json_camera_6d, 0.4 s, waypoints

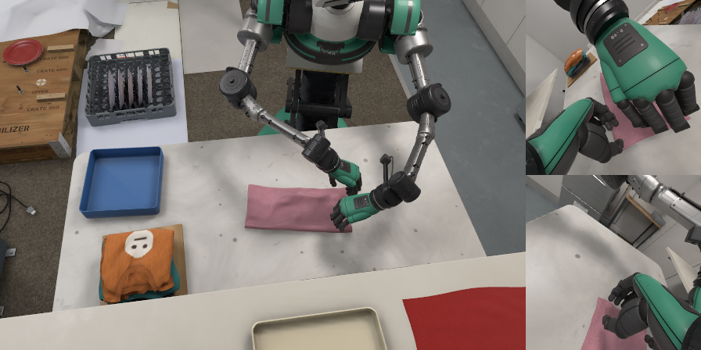R 241 28 1219, -2 53 85, 100 7 -2, 26, tips 15 26 124, 21 67 125, 4 67 125, -12 67 122, -27 69 109. L 245 124 1161, -1 53 85, 100 -3 4, 23, tips 15 -28 124, 21 -66 125, 4 -66 125, -13 -67 122, -27 -69 109. Base. Camera 1093, 2 -53 -85
{"right": {"position": [0.241, 0.028, 1.219], "rotation": [0.065, -0.846, 0.529, 0.998, 0.066, -0.017], "gripper": 0.026, "thumb": [0.015, 0.026, 0.124], "index": [0.021, 0.067, 0.125], "middle": [0.004, 0.067, 0.125], "ring": [-0.012, 0.067, 0.122], "little": [-0.027, 0.069, 0.109]}, "left": {"position": [0.245, 0.124, 1.161], "rotation": [-0.049, -0.848, 0.527, 0.999, -0.034, 0.038], "gripper": 0.023, "thumb": [0.015, -0.028, 0.124], "index": [0.021, -0.066, 0.125], "middle": [0.004, -0.066, 0.125], "ring": [-0.013, -0.067, 0.122], "little": [-0.027, -0.069, 0.109]}, "base": [0.000, 0.000, 0.000]}

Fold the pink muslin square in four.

{"right": {"position": [0.243, 0.028, 1.219], "rotation": [0.065, -0.845, 0.531, 0.998, 0.064, -0.020], "gripper": 0.016, "thumb": [0.015, 0.032, 0.123], "index": [0.021, 0.064, 0.125], "middle": [0.004, 0.066, 0.125], "ring": [-0.012, 0.067, 0.122], "little": [-0.027, 0.069, 0.109]}, "left": {"position": [0.245, 0.124, 1.161], "rotation": [-0.049, -0.848, 0.527, 0.999, -0.035, 0.037], "gripper": 0.024, "thumb": [0.015, -0.027, 0.125], "index": [0.021, -0.068, 0.125], "middle": [0.004, -0.066, 0.125], "ring": [-0.013, -0.067, 0.122], "little": [-0.027, -0.069, 0.109]}, "base": [0.000, 0.000, -0.001]}
